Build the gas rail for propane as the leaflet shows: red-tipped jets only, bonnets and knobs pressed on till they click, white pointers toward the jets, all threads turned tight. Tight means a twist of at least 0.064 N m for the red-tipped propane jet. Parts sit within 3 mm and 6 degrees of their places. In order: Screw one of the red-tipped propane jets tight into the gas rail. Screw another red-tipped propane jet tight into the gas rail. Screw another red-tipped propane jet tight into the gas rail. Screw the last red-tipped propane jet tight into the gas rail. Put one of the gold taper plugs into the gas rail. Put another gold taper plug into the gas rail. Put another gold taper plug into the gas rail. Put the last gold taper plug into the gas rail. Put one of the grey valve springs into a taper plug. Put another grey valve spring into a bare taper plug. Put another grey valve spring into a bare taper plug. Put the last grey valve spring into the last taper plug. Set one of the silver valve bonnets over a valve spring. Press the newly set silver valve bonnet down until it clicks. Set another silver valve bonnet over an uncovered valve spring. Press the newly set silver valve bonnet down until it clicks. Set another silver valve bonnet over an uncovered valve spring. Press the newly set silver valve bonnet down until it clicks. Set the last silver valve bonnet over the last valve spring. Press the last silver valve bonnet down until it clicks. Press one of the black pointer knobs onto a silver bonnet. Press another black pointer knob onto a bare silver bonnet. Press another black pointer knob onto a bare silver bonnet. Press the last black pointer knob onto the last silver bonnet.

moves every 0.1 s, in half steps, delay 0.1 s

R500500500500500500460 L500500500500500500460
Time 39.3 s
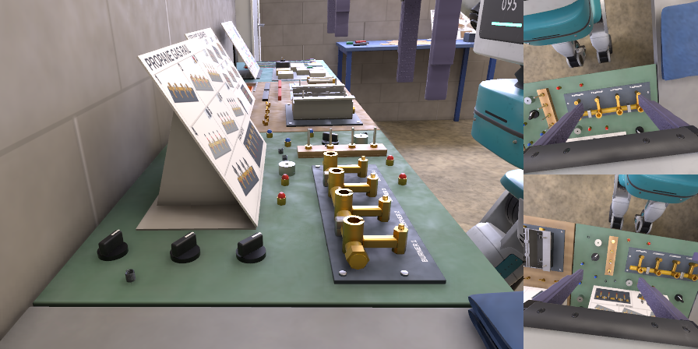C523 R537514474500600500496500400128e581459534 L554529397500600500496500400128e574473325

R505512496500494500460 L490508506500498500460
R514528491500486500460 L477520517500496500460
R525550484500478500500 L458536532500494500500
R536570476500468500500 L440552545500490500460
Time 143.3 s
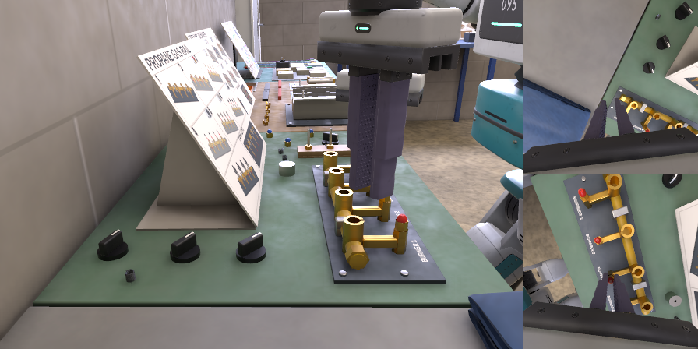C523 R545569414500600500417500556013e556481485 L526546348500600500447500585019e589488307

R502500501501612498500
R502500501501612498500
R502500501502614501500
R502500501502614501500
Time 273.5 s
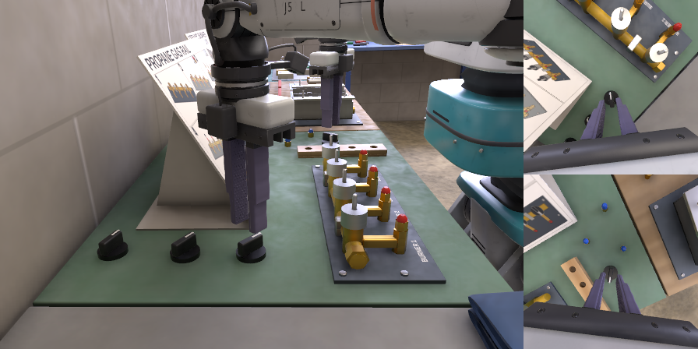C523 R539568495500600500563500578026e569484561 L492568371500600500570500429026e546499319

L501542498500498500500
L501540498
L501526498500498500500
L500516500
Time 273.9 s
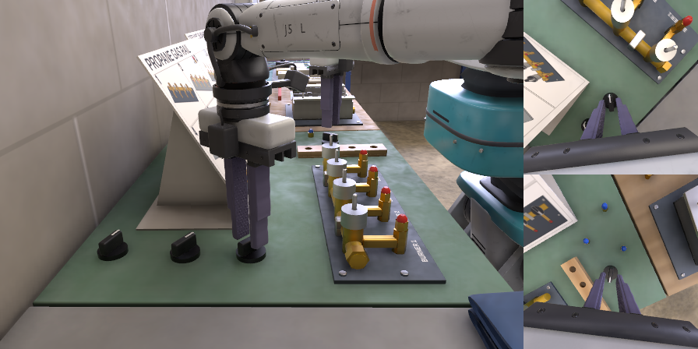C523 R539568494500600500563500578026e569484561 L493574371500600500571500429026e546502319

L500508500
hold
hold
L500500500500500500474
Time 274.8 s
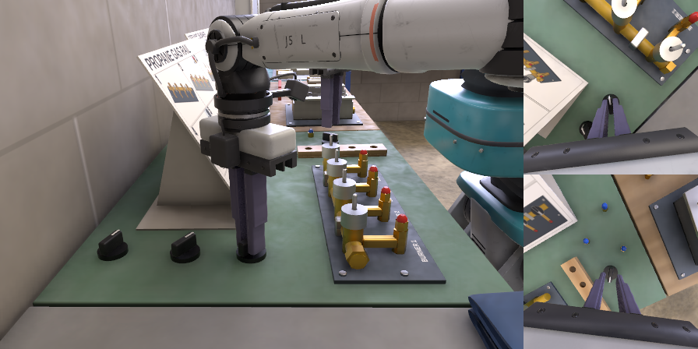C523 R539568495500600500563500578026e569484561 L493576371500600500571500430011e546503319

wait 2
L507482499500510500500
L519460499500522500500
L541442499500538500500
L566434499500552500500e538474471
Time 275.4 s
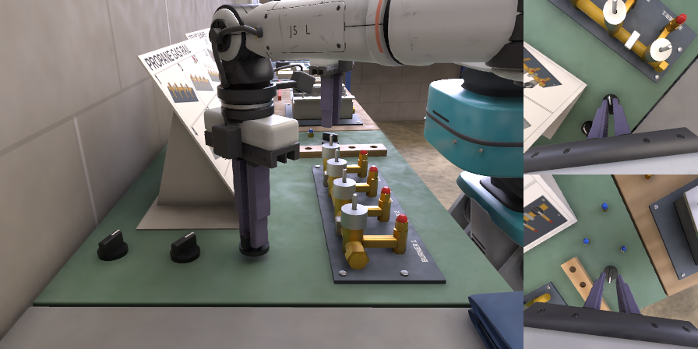C523 R539568494500600500563500578026e569484561 L495572371500600500565500424011e547502317

L582430496500560500500e548474467
L589430496499564497500e546482470
L582438496499560497500e539484478
L569448499499550497500
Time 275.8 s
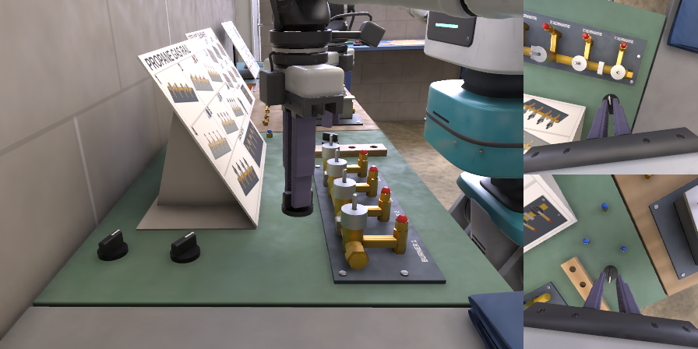C523 R539568494500600500563500578026e570484561 L513555370499600500520501402011e559496309

L550462500499536497500
L530476498499524497500
L514490499
hold
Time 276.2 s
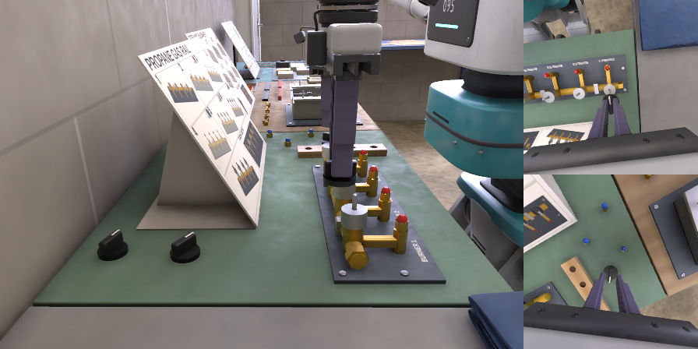C523 R539568494500600500563500578026e570484561 L523548369499600500496500400011e563495307

hold
hold
hold
L513508500500502500500
L524516502
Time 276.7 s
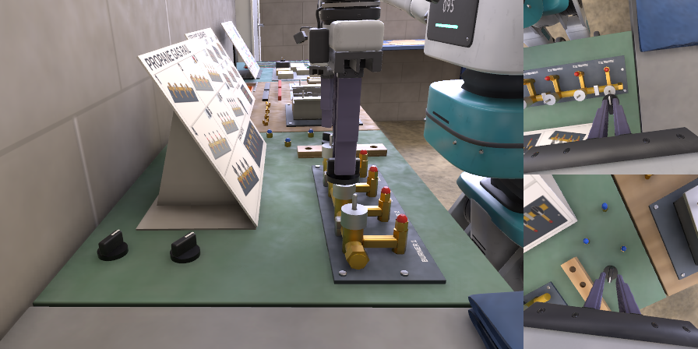C523 R539568495500600500563500578026e570484561 L523548370500600500496500400011e563495307

L522520501501502498500
L513520500
L506518501
L503514499
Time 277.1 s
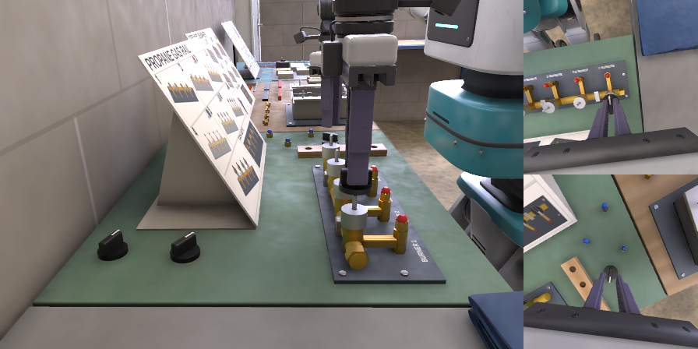C523 R539568494500600500563500578026e570484561 L527552370501600500495500400011e565496306

L500512500
L500514500
L500520500
L500524500
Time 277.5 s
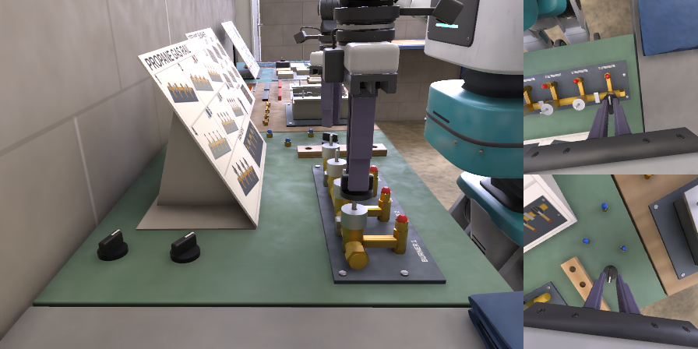C523 R539568495500600500563500578026e570484561 L528554370500600500495500400011e565497306

L501530498
L501534498
L501540498
L501544498
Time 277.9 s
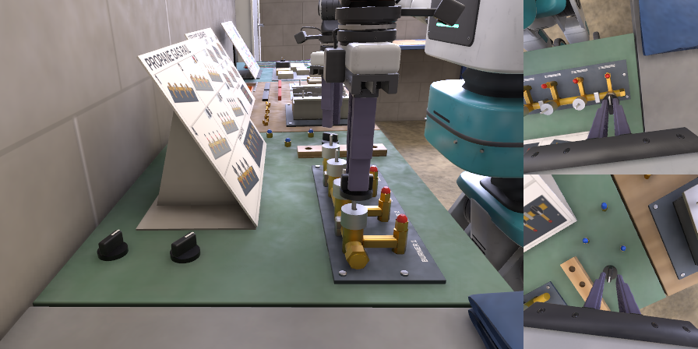C523 R539568495500600500563500578026e569484561 L528554370499600500495500400012e565497306

L501536498
L502516501
hold
hold
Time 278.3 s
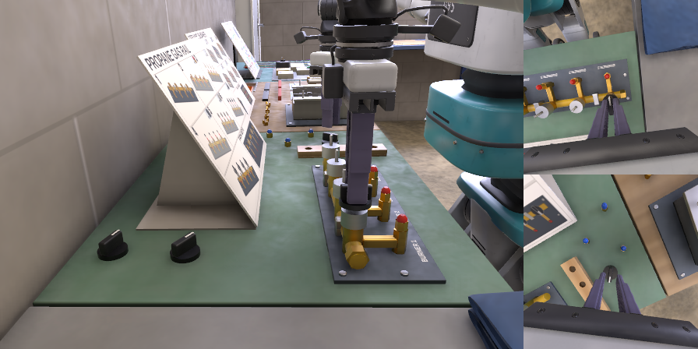C523 R539568495500600500563500578026e570484561 L527558370500600500495500400011e565499305

L503504499
L503492499501500498510
L502490501
L502492501500500500500
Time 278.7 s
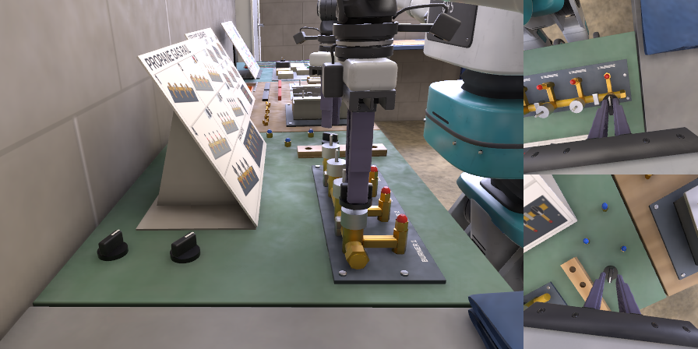C523 R539568494500600500563500578026e570484561 L528558370500600500495500400011e566499305

hold
hold
hold
L498496499
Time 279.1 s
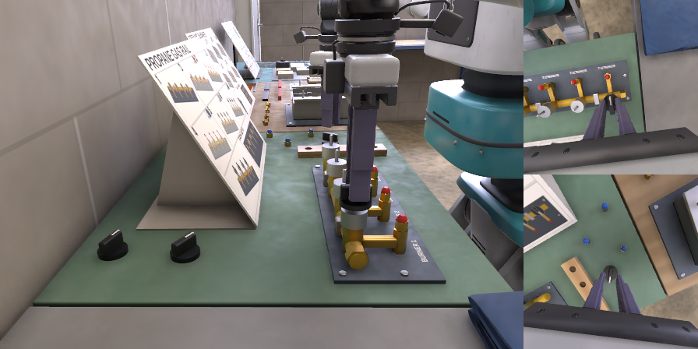C523 R539568495500600500563500578026e570484561 L528557370500600500495500400021e566498305

L497480501
L490466501500494500500
L456470501501480498500
L421482503500468496505e453478529
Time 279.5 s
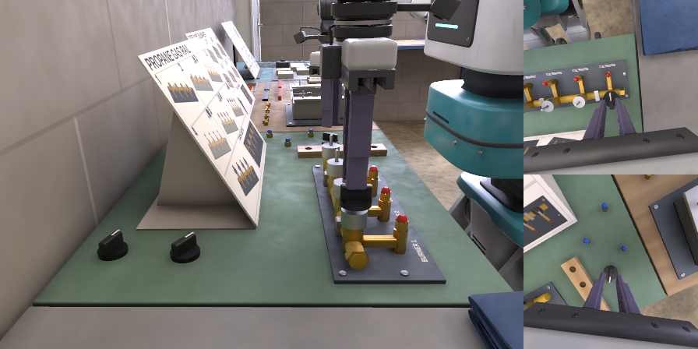C523 R539568495500600500563500578026e570484561 L526552370500600500499500400021e565497306

L401492503501460494500
L393496504500456496500
L392502503500456496500
L391504505502456496500
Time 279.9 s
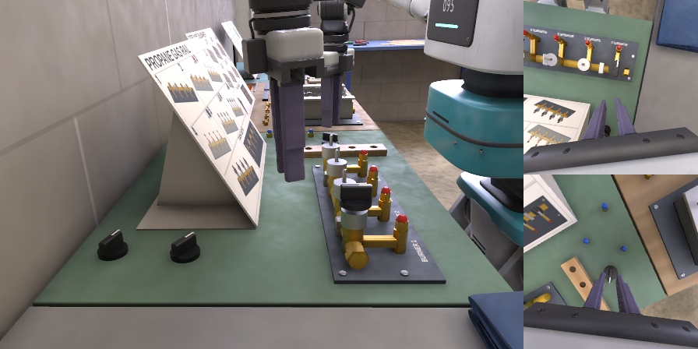C523 R539568495500600500563500578026e569484561 L504550371505600502529500404026e553494314

L391504505501454498500
L393510504501454498500e444494563
L403528502503458499500
L417546503503460499500
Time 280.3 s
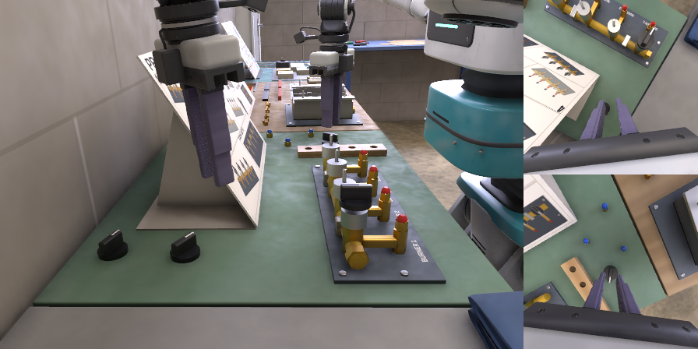C523 R539568495500600500563500578026e569484561 L480551372508600505560499420026e539493327

L444562502503464499500
L468566501502470501500
L485554499501478503500
L494536499502484501500
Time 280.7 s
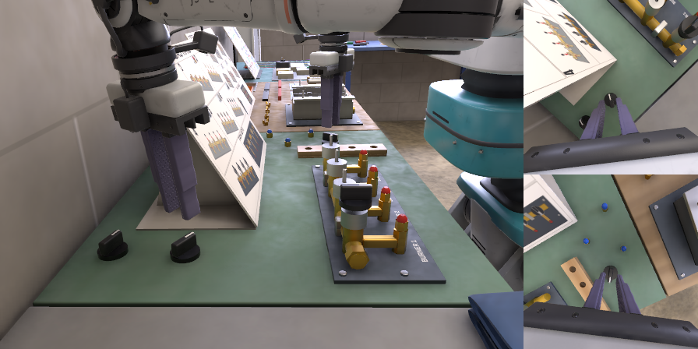C523 R539568494500600500563500578026e569484561 L470564373508599509578499437026e533498336

L497518501
hold
L502500501
hold
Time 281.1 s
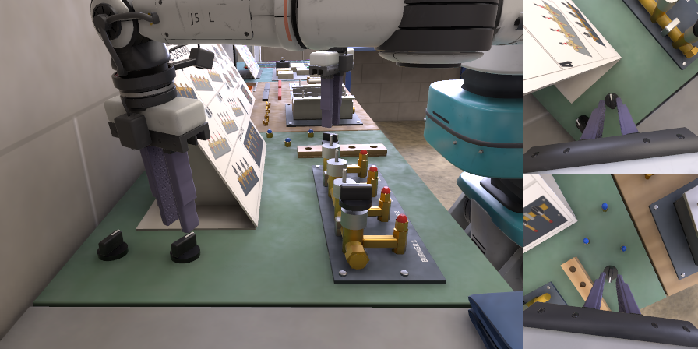C523 R539568495500600500563500578026e570484561 L469567373508599511581500442026e533501336

hold
hold
L501522498497498501500
L502542496
L502540496500498500500
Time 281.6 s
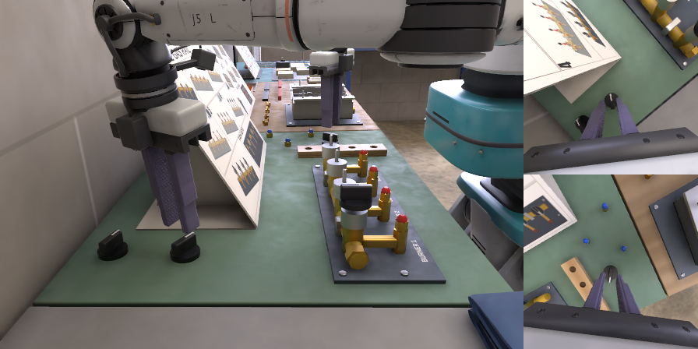C523 R539568495500600500563500578026e570484561 L470571373507599509581500442026e533503335

L501526498
L500514500
L500508500
L500504500
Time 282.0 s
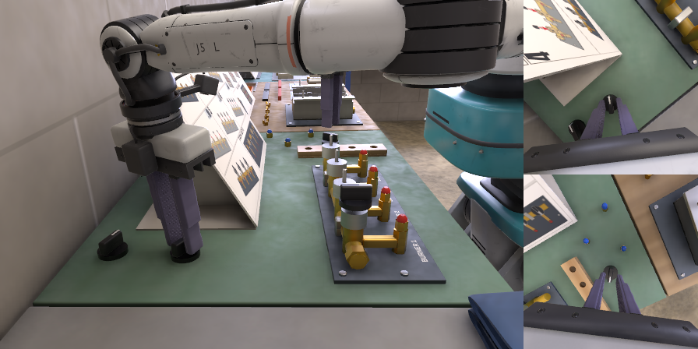C523 R539568494500600500563500578026e570484561 L470576372507599510582500443026e533505335

Le502492501
L500500500500500500474
hold
hold
